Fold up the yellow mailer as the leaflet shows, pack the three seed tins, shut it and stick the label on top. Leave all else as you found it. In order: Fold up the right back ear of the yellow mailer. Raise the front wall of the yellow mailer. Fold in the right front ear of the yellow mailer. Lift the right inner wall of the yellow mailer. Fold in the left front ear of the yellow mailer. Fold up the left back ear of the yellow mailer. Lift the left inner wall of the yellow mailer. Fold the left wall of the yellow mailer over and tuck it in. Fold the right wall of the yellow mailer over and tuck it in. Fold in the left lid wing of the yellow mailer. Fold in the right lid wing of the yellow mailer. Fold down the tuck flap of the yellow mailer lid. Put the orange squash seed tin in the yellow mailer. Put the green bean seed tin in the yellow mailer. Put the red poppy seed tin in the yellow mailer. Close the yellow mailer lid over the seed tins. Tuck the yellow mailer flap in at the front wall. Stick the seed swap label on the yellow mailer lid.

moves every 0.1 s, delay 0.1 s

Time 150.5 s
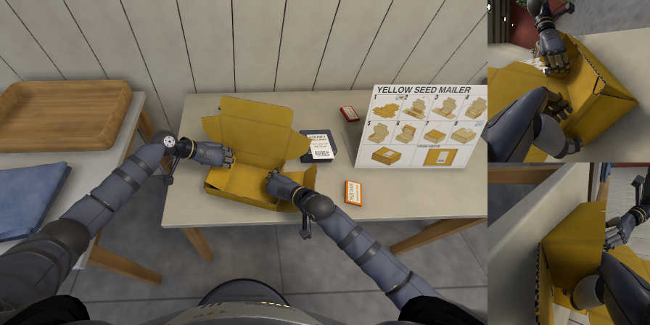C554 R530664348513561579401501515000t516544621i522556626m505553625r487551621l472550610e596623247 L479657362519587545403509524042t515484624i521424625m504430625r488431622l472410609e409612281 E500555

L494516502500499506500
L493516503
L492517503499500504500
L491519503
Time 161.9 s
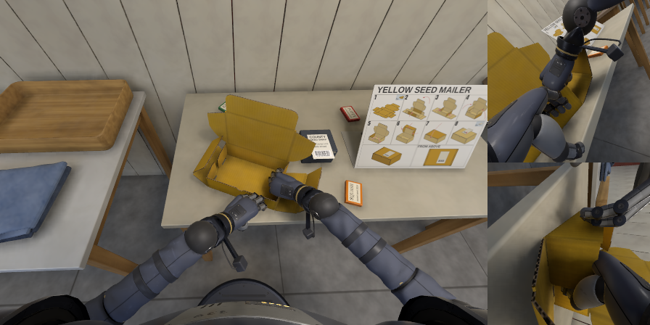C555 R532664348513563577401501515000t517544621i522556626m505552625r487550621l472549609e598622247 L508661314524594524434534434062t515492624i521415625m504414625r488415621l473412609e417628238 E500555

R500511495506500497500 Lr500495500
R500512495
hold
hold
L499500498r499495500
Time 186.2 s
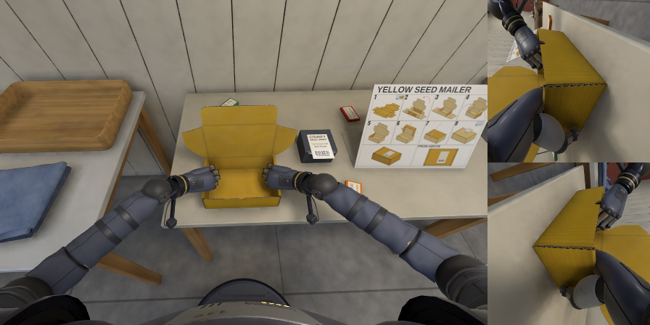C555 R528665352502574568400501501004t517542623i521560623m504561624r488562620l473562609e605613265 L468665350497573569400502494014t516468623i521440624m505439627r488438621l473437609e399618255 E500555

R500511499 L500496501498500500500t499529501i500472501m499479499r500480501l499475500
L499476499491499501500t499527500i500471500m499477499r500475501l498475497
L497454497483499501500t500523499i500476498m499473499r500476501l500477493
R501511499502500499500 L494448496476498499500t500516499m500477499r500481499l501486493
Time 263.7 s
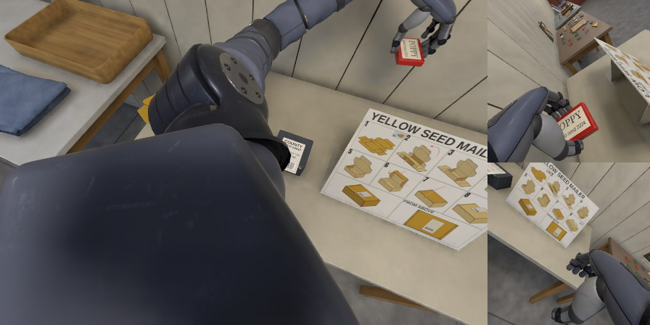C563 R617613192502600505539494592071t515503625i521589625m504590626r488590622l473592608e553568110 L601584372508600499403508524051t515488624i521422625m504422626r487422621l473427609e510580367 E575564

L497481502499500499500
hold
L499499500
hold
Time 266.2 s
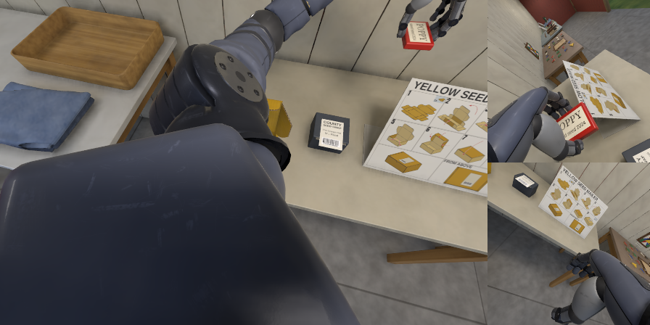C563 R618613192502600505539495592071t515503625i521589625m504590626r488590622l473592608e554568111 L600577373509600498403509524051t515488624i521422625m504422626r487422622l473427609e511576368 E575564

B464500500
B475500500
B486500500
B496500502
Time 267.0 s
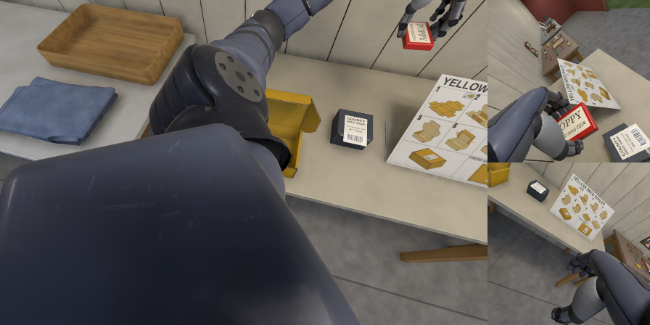C563 R617614192502600505539495592071t515503625i521589625m504590626r488590622l473592608e553568111 L600577373508600498403509524051t515488624i521422625m504422626r487422622l473427609e510576368 E575564

B500500542
B500500549
R501500501 B500500556
L500500500 B500500562
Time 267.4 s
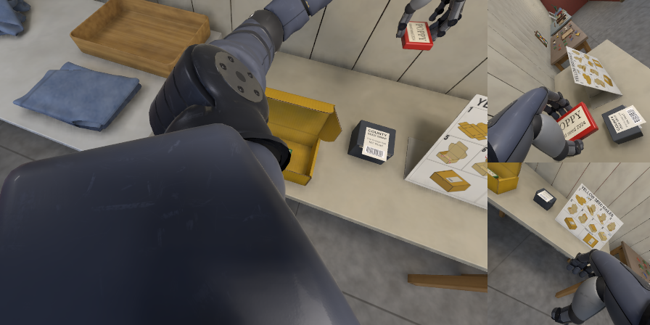C563 R618613192502600505539495592071t515503625i521589625m504590626r488590622l473592608e554568111 L600577373508600498403509524051t515488624i521422625m504422626r487422622l473427609e510576368 E575564

L498499501 B500500567
B500500572
Lt500477496i499513498m501508498r501503500 B500500576
B500500578
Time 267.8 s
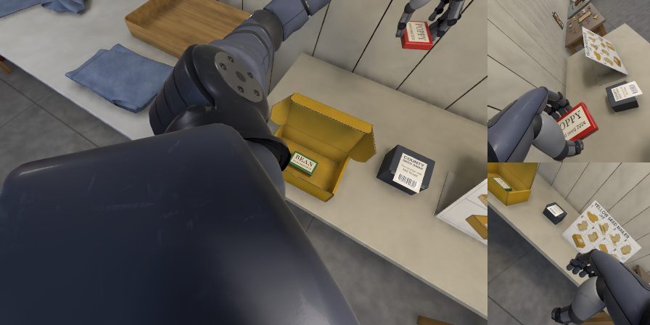C563 R617613192502600505539495592071t515503625i521589625m504590626r488590622l473592608e554568111 L599577373508600498403509524051t515488624i521422625m504422626r487422622l473427609e510576368 E575564

R500500500 B500500579
B500500580
B500500580
B500500578
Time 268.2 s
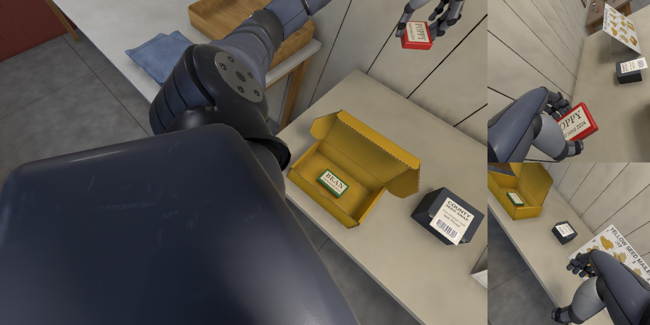C563 R617613192502600505539495592071t515503625i521589625m504590626r488590622l473592608e554568111 L599577373508600497403509524050t515488624i521422625m504422626r488422622l473427609e510576368 E575564

B500500575
R500500500 B500500572
B500500568
B500500563
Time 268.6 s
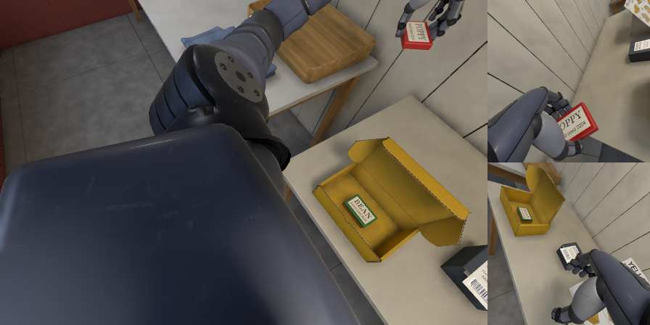C563 R618613192502600505539495592071t515503625i521589625m504590626r488590622l473592608e554569111 L599577373508600497403509524050t515488624i521422625m504422626r488422622l473427609e510576368 E575564

B500500557
B500500550
R500500499 B500500542
R500500498 L501499498 B500500535
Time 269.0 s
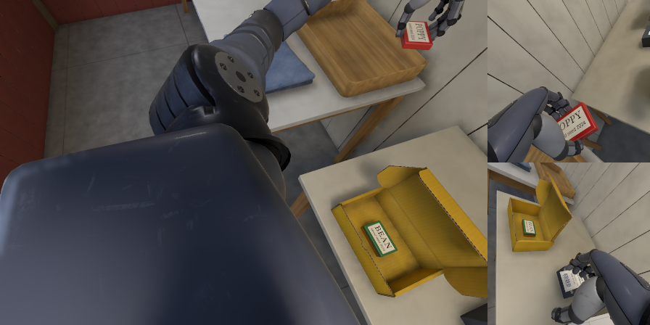C563 R618613192502600505539495592071t515503625i521589625m504590626r488590622l473592608e554569111 L599577373509600497403509524050t515488624i521422625m504422626r488422622l473427609e510576368 E575564

B500500527
B500500517
R499500499 L501500499 B500500508
hold
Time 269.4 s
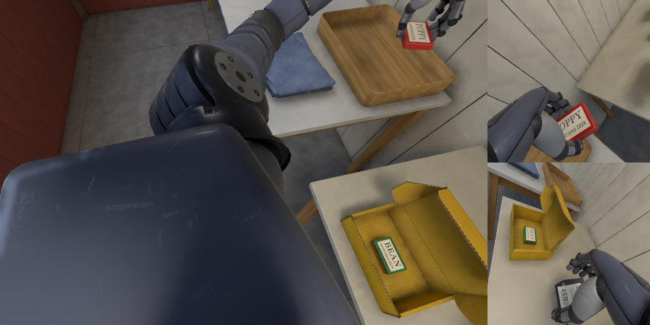C563 R618613192502600505539495592071t515503625i521589625m504590626r488590622l473592608e554568111 L600577373509600497403509524050t515488624i521422625m504422626r488422622l473427609e510576368 E575564

R500500499
hold
hold
hold
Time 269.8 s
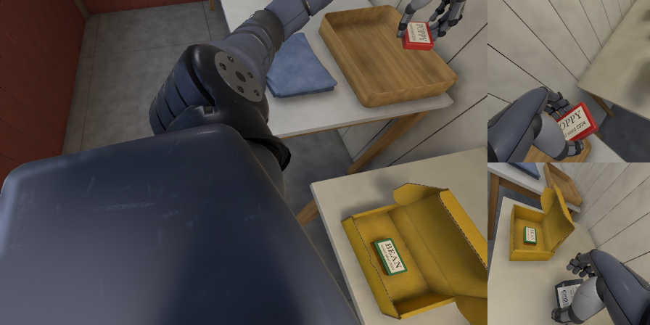C563 R617613192502600505539495592071t515503625i521589625m504590626r488590622l473592608e554568111 L600577373508600498403509524050t515488624i521422625m504422626r488422622l473427609e510576368 E575564

E492499
E471497
E441494
E410490
E382486
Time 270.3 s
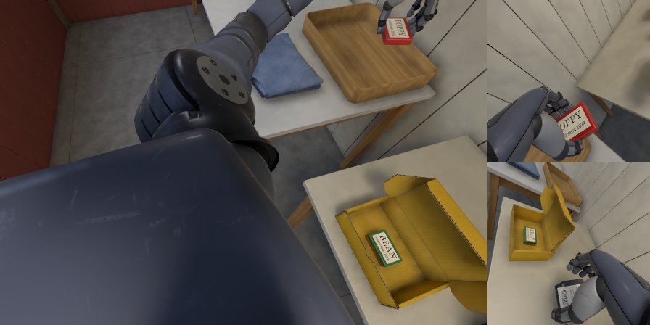C563 R622613205501600505529495595071t515503625i521589625m504590626r488590622l473592608e567568117 L585577383509600498401509514050t515488624i521422625m504422626r488422622l473427609e496576368 E569563

E362484
Lt501476496r500503499 E351483
E352483
E362484
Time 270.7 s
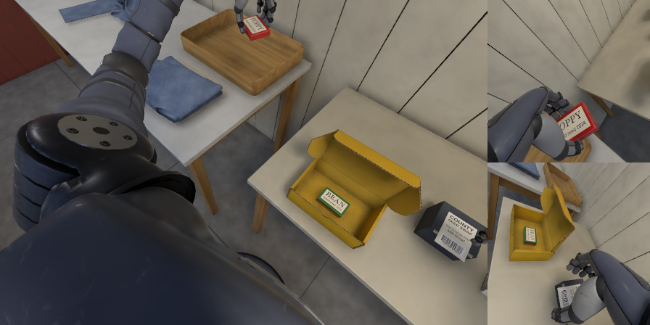C559 R620614273498600505473495596071t515503625i521589625m504590626r488590622l473592608e621569169 L493578403508600503409509459050t515488624i521422625m504422626r488422622l473427609e427577344 E537559

E382486
E411490
E445494
hold
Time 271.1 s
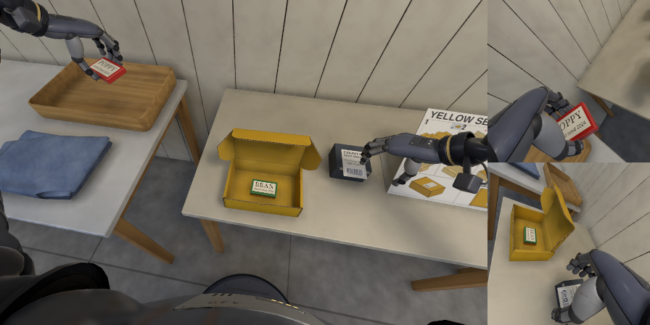C556 R587615325496600504430495571071t515503625i521589625m504590626r488590622l473592608e638570235 L413579378506600507441509420050t515488624i521422625m504422626r488422621l473427609e384578293 E508556

hold
hold
hold
hold
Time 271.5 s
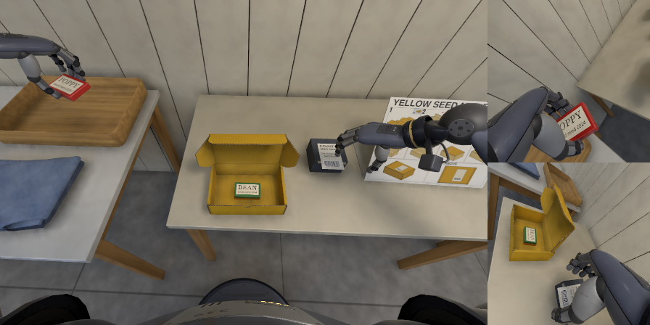C555 R574615336496600503421495561071t515503625i521589625m504590626r488590622l473592608e636570253 L394579364505600508452509413050t515488624i521422625m504422626r488422621l473427609e377578276 E500555

hold
L519516489499502500500
L537532478499504501500
L543538473499505501500
L543537473499505501500
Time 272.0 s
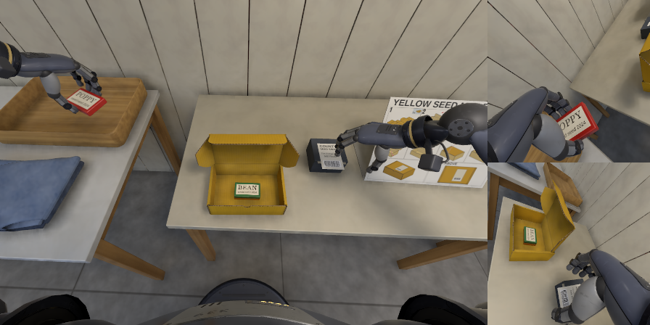C555 R574615336496600503421495561071t515503625i521589625m504590626r488590622l473592608e636570253 L405588358504600506449507414050t515488624i520422625m504422626r488422621l473427609e376582271 E500555

L543538474498505501500
L542539474498505500500
L542538474499505500500
L542538474499505501500
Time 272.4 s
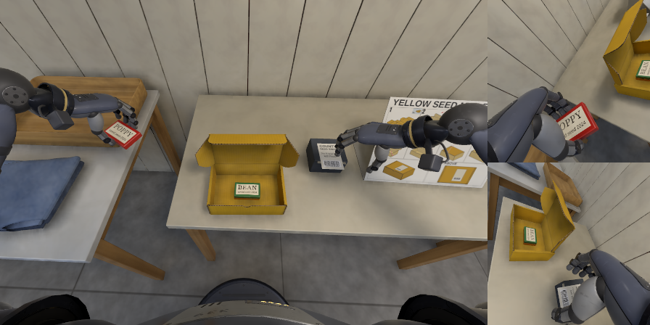C555 R574615336496600503421495561071t515503625i521589625m504590626r488590622l473592608e636570253 L424606346503600504442505418050t515488624i520422625m504422626r488422621l473427609e377591261 E500555

L543537474498505501500
L543537474498505500500
L542538474499505501500e516524489
L542538474499505501500
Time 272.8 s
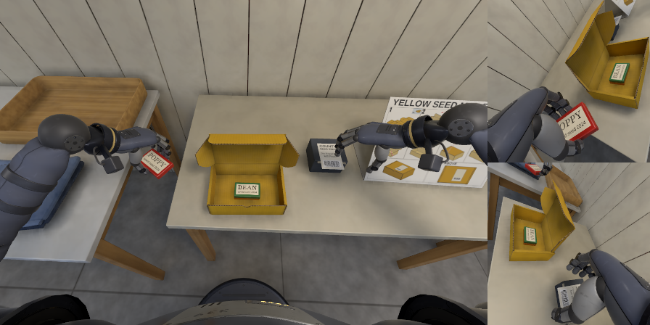C555 R573615336496600503421495561071t515503625i521589625m504590626r488590622l473592608e636570253 L443623335502600502436503423050t515488624i520422625m504422626r488422621l473427609e381599256 E500555

L542538473499505501500
L542536475499504501500
L548527485499496500500
L553518496499485500500
